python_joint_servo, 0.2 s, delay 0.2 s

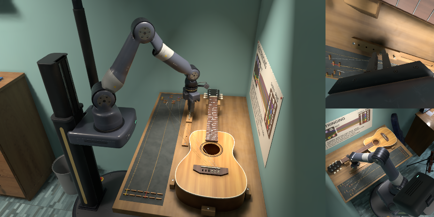R joints -26 42 89 0 49 -10, 474 199 57, 0 0 -100, 57 -82 0, 15. Torso joints 527. Base. Camera 569 -975 816, -18 82 -54, 98 19 -4
arm.servo_j([-0.445, 0.734, 1.546, 0.005, 0.857, -0.166])
arm.gripper.move(0.015)
torso.move(0.527)
base.move(0.000, 0.000, 0.000)

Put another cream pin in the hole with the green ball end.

arm.servo_j([-0.445, 0.758, 1.548, 0.005, 0.831, -0.166])
arm.gripper.move(0.012)
